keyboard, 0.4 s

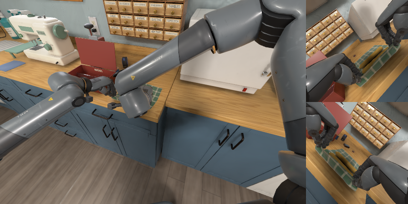R -43 401 402, 5 95 30, 13 -31 94, 0, tips 17 39 124, 24 50 125, 6 48 125, -13 47 121. L -202 402 461, 18 95 26, -52 32 -80, 0, tips 15 -41 124, 24 -52 125, 6 -51 126, -13 -48 121. Base. Head -8 45. Camera 1333, 0 70 71, 100 0 0

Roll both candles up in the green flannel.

R> d24 r1 w63 k9 q1 j1 thumb 0 0 -1 L> d23 r2 w63 k7 e1 j5 thumb 0 -1 0
